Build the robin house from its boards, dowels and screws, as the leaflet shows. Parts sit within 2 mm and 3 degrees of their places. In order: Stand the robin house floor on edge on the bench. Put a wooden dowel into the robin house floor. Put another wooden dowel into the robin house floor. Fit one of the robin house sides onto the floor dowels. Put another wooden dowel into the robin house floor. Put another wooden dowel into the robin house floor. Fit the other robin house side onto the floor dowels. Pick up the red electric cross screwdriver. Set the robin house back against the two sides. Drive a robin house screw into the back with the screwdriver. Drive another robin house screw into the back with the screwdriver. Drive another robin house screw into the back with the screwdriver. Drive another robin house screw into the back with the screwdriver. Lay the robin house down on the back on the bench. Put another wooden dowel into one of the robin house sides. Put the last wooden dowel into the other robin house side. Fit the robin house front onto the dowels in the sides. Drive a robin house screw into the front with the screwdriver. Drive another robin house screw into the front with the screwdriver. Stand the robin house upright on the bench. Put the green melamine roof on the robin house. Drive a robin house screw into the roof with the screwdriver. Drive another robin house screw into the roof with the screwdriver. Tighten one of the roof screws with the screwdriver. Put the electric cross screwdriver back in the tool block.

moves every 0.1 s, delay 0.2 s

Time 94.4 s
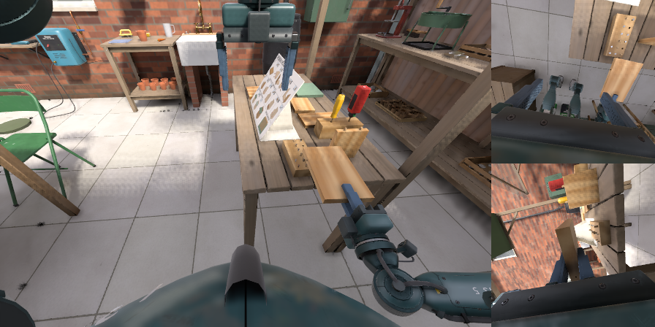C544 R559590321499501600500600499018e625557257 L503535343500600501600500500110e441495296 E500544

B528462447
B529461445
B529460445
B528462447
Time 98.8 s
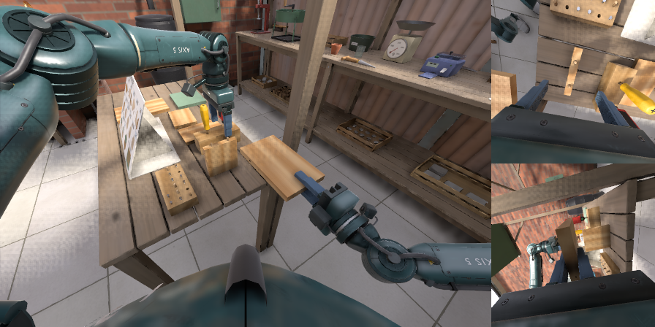C544 R527580322448500586500600500018e625555263 L478577373500600500448500586090e439515309 E500544

hold
hold
hold
R499499499
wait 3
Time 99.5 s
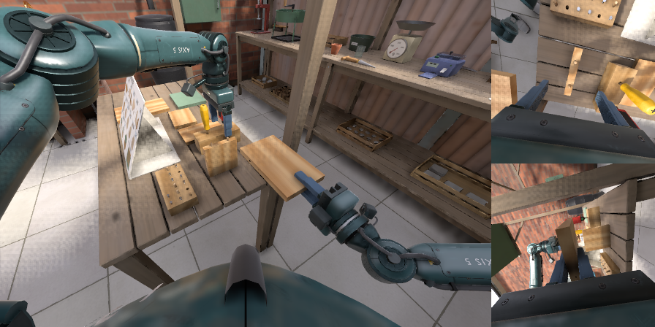C544 R527580321448500586500600500018e625555263 L478577373500600500449500586090e439515309 E500544

R495499503
R489499506
R481499511
R475500515500501501500
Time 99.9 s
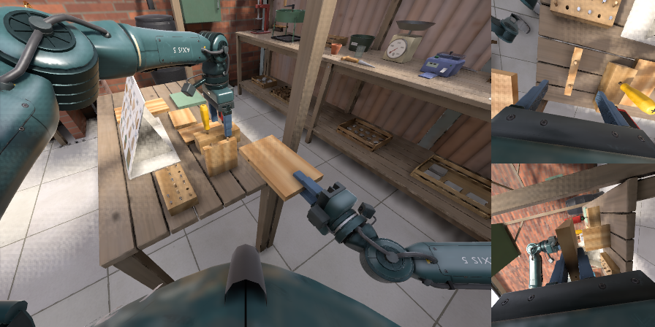C544 R525580322448500586500600500018e625555264 L478577373500600500449500586090e439515309 E500544

R468500519501502501500
R464500520
R464500520501501500500
R467500519500501500500e466504535
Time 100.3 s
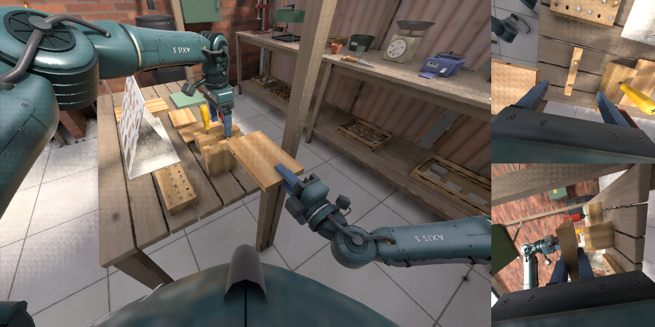C544 R514580329450500587499600500018e616561276 L478577373500600500449500586090e439515309 E500544

R471501516500501501500e467496533
R475501513501501501500e471492528
R480501510e475492522
R484501508500501500500e479491518
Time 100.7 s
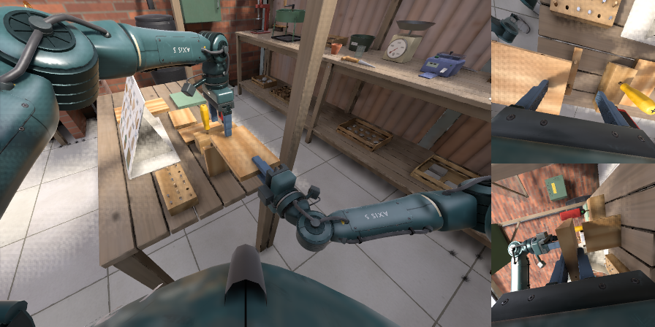C544 R501581336451500587499600499018e602563291 L478577373500600500449500586090e439515309 E500544

R489501505e485492513
R493500503e491492509
hold
R499499501
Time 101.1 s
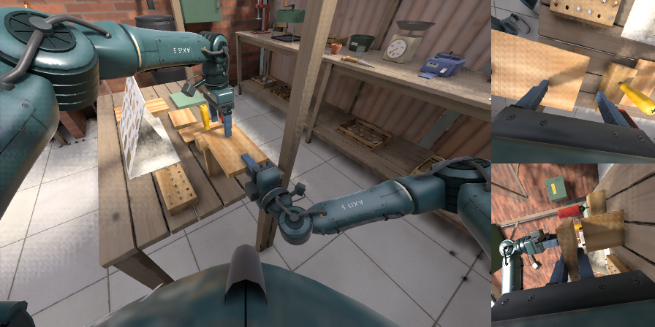C544 R495582339452501588500600499018e593560299 L478577373500600500449500586090e439515309 E500544

hold
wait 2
R499500499 L500500499500500500460
R498501499501499500500 L499501498500500500460
R498503499 L497502496500500500460
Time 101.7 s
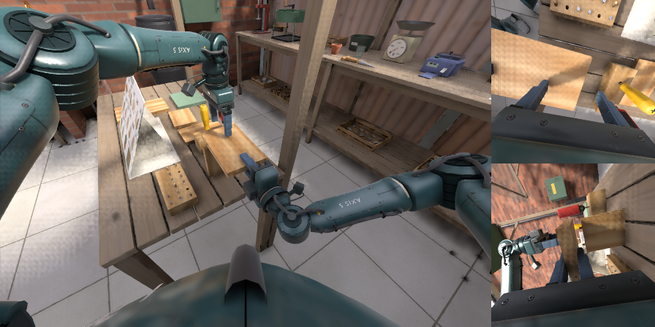C544 R494582340452501588500600499018e592559300 L478577373500600500449500586090e439515309 E500544

R498505499501499500500 L496504494500500500460
R498505498 L496504494500499500460
R499504499 L496505495500499500460
R500503500 L497505496500500500460
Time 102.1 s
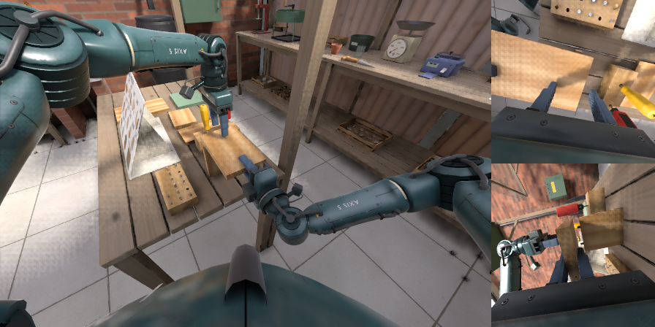C544 R493584339451500587500600500018e591560300 L477578371500600500448500586057e437514308 E500544

R500502500 L498505498500500500460
L499505499500500500466
L500505499
L500503500
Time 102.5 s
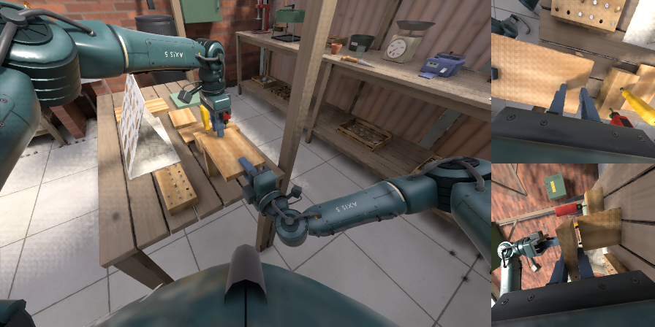C544 R493585339451500587500600500018e591561300 L476580370500600500448500585021e434513308 E500544

L500502500
hold
hold
L500500500
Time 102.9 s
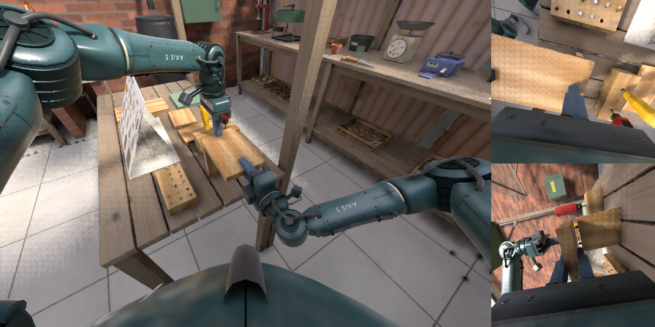C544 R493585339451500587500600500018e591561300 L476581370500600500448500585000e434514308 E500544

hold
L500501500
L500505500
L500509500
L499511500
L499511500
hold
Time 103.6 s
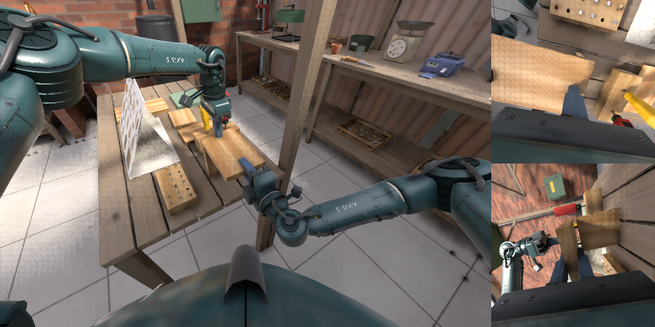C544 R493586339451502587501600498018e591560300 L476583370500600500448500585000e434515308 E500544

hold
hold
L499508499
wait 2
R500497500 L499511500
R500498500 L499514500
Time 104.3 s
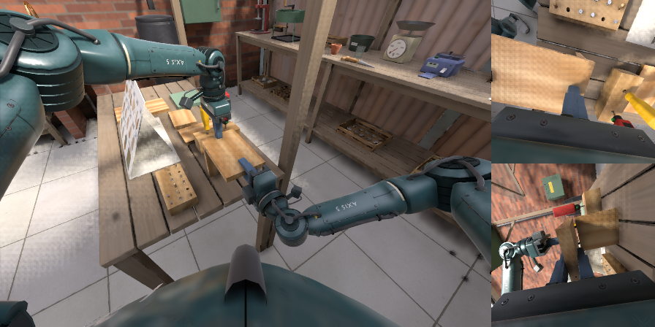C544 R493586339451502587501600498018e591560300 L476584370501600500448500585000e434515309 E500544

R500499500 L499517500
R500500500 L499520499
R500500500 L500522499
L500523499
R500499500 L499523499
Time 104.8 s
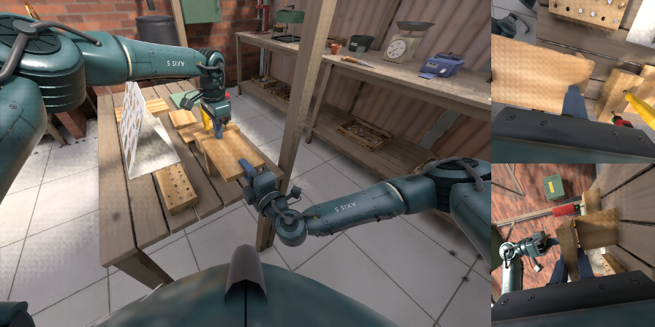C544 R493587340451502587501600498018e590561301 L476584371501600501448500585000e434516309 E500544

hold
hold
hold
L499523499
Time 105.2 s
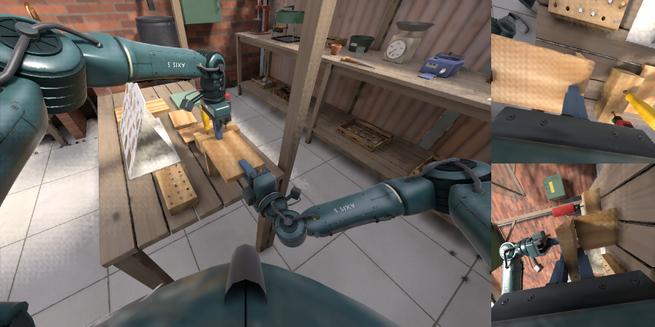C544 R493587340451501587500600499018e590562301 L476585371500600501448500585000e434516309 E500544

L499525499
L499526499
R500497500
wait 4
L499527499
L499528499
hold
hold
hold
L500529499
L500530499
Le497516504
hold
hold
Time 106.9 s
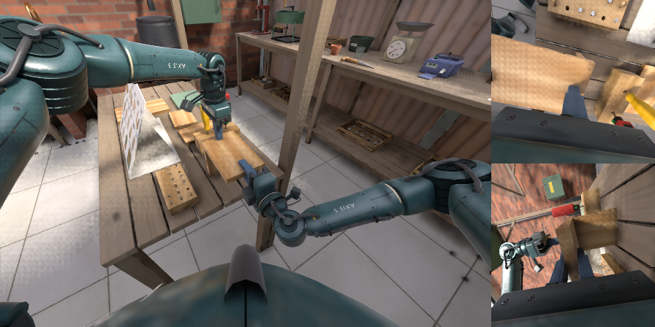C544 R493588340451502587501600498018e590562301 L476585371500600501448499585000e434517310 E500544

hold
L499530499
L499531499
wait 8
R500498499
R500500499
L500531499
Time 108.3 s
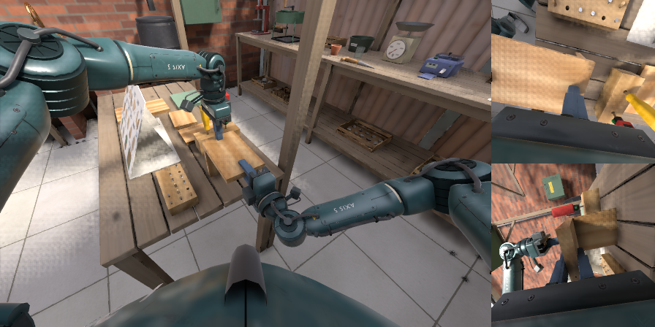C544 R493588340451502587501600498018e590562301 L476585371501600501448500585000e433518310 E500544

hold
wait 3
L499519500500500500500
L500507500
L500501500
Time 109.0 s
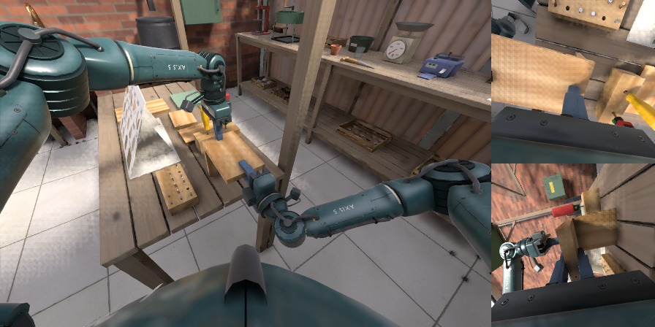C544 R493588340451501587500600499018e590562301 L476586371500600501448499585000e433518310 E500544

L500497500
L500490500
R500499500 L498485500501502500500
R500497500 L488481499501513500500
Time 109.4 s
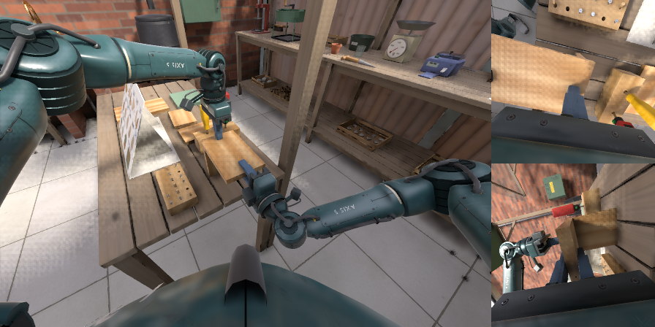C544 R493587339451501587500600499018e590562300 L476585370500600500448500585000e433517309 E500544

R500493499500500502500 L478480497500526500500
R500487499498500506500 L472482496500532500500
R500484500496500511500 L473486496500532500500e477492492
R501486500493500518500 L473489496500532500500e478493492
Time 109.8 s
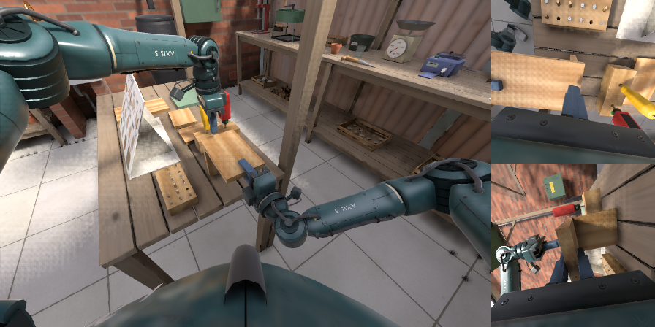C544 R493586339451502587500600498018e591561300 L471578369500600501464499593000e428513307 E500544

R501491499490500523500 L473490495500532500500
R501495499487500526500 L472490496500532500500
R500497500486500528500 L472490496500533500500
R500499499486499529500 L473490496500532500500
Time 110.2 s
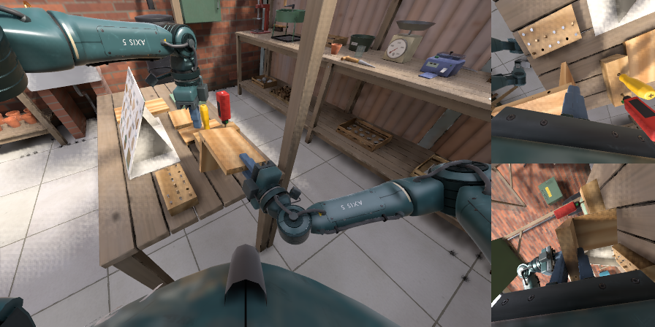C544 R493581339451501587478597486018e593562298 L459572368500600501511499599000e418511304 E500544

R501499499486499529500 L473490496500532500500
R501499499486500529500 L472489496500532500500
R501499499486500529500 L472489496500532501500
R500500499486500528500 L473490496500532501500
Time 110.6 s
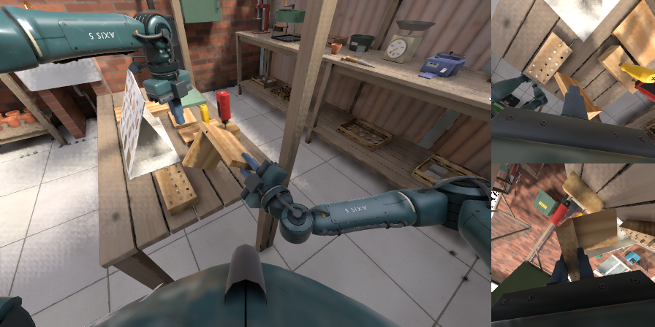C544 R494581338449501586443575465018e596568294 L448568366501600501554499584000e409511300 E500544

R501500500486499528500e503511491 L474490496500532500500e486498491
R501500499485499528500 L473490496500532500500
R501501499485499528500 L472490496500531500500
R500503499485500529500 L474490496500529501500
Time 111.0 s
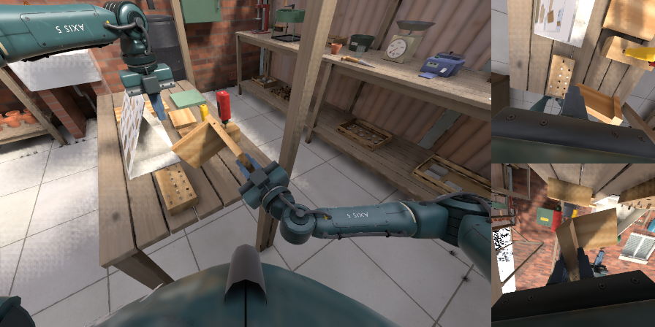C544 R494580338449500586420537452018e597574290 L436563364500600501586499550000e402511296 E500544

R500506499485500529500 L479491497500525500500
R500509499485499529500 L485494498500519500500
R501513499485499529500 L490497499500512500500
R501517499485499528500 L495499499500506501500
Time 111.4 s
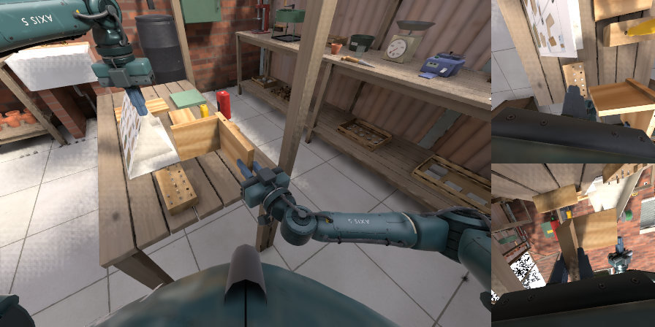C544 R494582338448500585415491448018e598580285 L426559363500600501599500511000e397511293 E500544

R501519499484499528500
R501522499484498528500
R500525499484498528500 L500500500
R500527499484499528500
